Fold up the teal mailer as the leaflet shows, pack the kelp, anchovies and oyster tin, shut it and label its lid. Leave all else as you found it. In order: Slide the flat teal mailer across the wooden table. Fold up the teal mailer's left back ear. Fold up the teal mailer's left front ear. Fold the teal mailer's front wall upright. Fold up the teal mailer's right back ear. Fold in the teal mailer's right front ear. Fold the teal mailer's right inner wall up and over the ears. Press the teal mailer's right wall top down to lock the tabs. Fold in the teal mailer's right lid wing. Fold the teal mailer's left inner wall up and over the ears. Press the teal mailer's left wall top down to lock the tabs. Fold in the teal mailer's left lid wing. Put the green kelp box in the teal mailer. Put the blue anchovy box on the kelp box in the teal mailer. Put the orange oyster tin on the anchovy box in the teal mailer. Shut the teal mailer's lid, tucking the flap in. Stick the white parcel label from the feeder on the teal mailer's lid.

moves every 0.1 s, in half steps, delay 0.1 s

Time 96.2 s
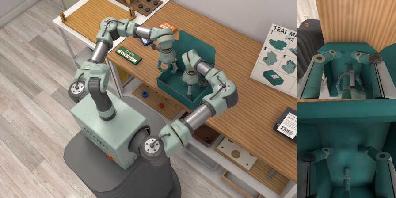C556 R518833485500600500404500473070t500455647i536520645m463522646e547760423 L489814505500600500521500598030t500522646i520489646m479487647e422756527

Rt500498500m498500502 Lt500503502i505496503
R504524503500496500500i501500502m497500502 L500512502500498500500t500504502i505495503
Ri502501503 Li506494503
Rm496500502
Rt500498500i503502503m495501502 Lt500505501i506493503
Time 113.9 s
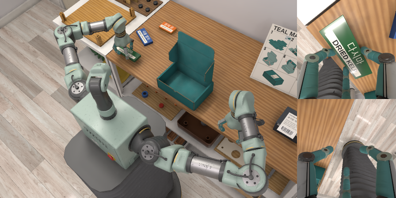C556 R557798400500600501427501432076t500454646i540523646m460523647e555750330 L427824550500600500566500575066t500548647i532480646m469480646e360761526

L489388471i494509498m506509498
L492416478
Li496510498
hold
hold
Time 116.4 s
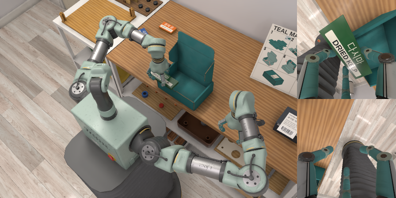C556 R557799400500600501427501432076t500454646i540523646m460523647e555750330 L481810485499600500568501573063t500548647i529480645m471480645e421753527

L599502470
L593508495i500510499m501511498
L585518512
L571534522
L555552523
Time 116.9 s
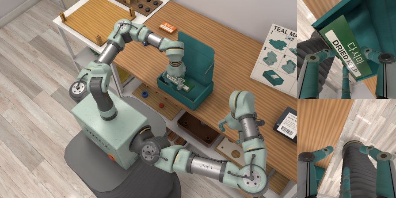C556 R557799400500600501427501432076t500454646i540523646m460523647e555750330 L500812481499600499568501573063t500548647i530480645m471480645e439753519

L533568519
L516576511
L505576505
L502568502
L498554500
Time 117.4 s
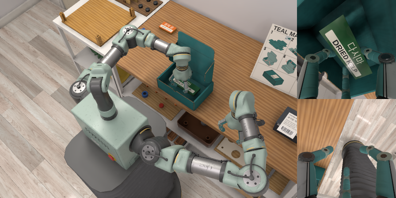C556 R557799400500600501427501432076t500454646i540523646m460523647e555750330 L506825484499600499568501573063t500548647i530480645m471480645e444761517

L498542500
L496524499
L496512499
hold
hold
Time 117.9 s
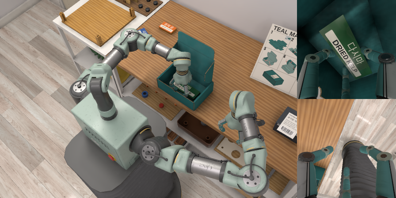C556 R557799400500600501427501432076t500454646i540523646m460523647e555750330 L506832484499600499568501573063t500548647i530480645m471480645e444767517

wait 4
L498496502
hold
hold
hold
L496498501t500488498i499507499m500508499
Lt500496500i500503500m500503500
Lt500501500i501500500m499500500
Lt500502500i502499500m498499500
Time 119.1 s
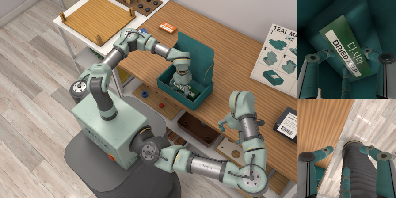C556 R557799400500600501427501432076t500454646i540523646m460523647e555750330 L506833485499600500568501573063t500549647i530480645m471480645e444767517

Lt500502500i504498500m497498500
Lt500503500i505498500m496498500
Lt500506500i512495501m487495501
Lt500504500
Lt500499500m491497501
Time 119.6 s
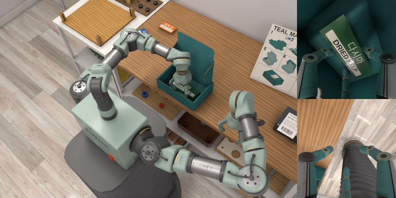C556 R557799400500600501427501432076t500454646i540523646m460523647e555750330 L506833485499600500568501573076t500554647i536477646m465477646e444767517

Lt500495500i504499500
Li502500500m498500500
hold
hold
L496460497
L494422497
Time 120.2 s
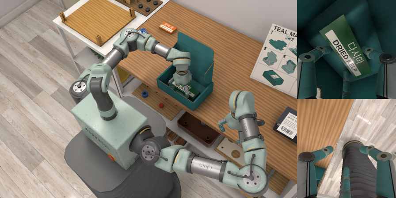C556 R557799400500600501427501432076t500454646i540523646m460523647e555750330 L506833485500600500568501573086t500552647i544474647m456474647e444767517

L487394491
L476392487
L453408481
L427426478
L399452487
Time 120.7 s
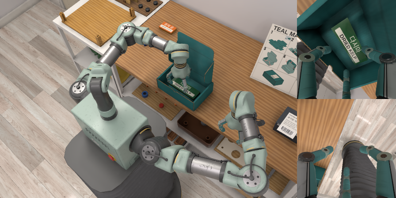C556 R557799400500600501427501432076t500454646i540523646m460523647e555750330 L504816483500600500568500573086t500551647i544474647m456474647e442756517

L382470502
L374484529
L374490553
L378492574
L383492590
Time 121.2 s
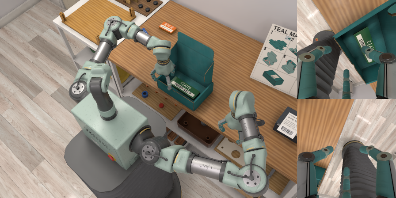C556 R557799400500600501427501432076t500454646i540523646m460523647e555750330 L483810485500600500568500573086t500551647i544474647m456474647e425752525

L395492602
L407490613
L421488623
L434488624
L454490593
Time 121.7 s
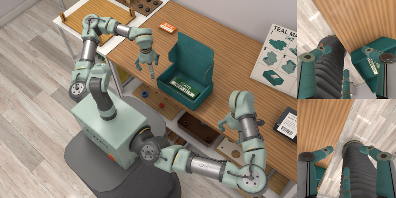C556 R557799400500600501427501432076t500454646i540523646m460523647e555750330 L463808505500600499568501573086t500551647i544474647m456474647e397752531

hold
L488496520
hold
hold
hold
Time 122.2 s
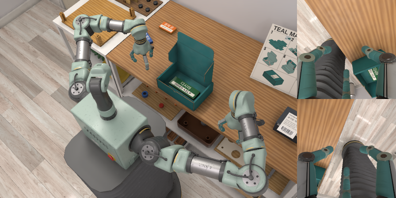C556 R557799400500600501427501432076t500454646i540523646m460523647e555750330 L457808517500600499568501573086t500551647i544474647m456474647e388751531

B500501499
B501507493
L498498500 B503518482
B505532468
B507545456
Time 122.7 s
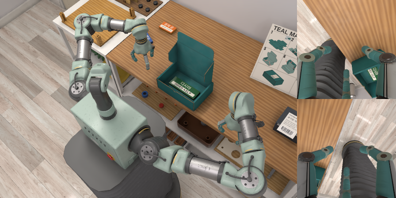C556 R556799399500600501425501434076t500454646i540523646m460523647e551750330 L459807517499600500570501572086t500551647i544474647m456474647e389751534

B509554447
B511560441
B512564437
B512564436
B511560439
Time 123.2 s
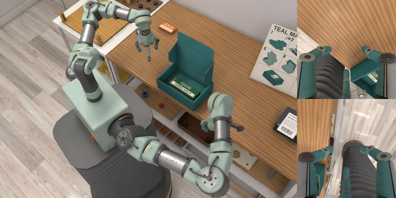C556 R536798398501600501414501449076t500454646i540523646m460523647e519750331 L464808534500600499582501557086t500551647i544474647m456474647e400751562

B510553446
B508545456
B506534467
B503520480
B501507492
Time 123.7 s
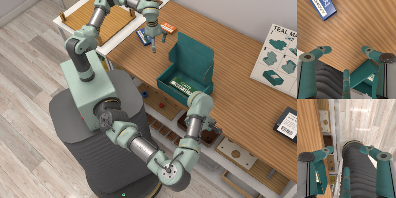C556 R519798401501600500406501466076t500454646i540523646m460523647e490750336 L473808547499600499591501541086t500551647i544474647m456474647e415751586

hold
hold
hold
hold
hold
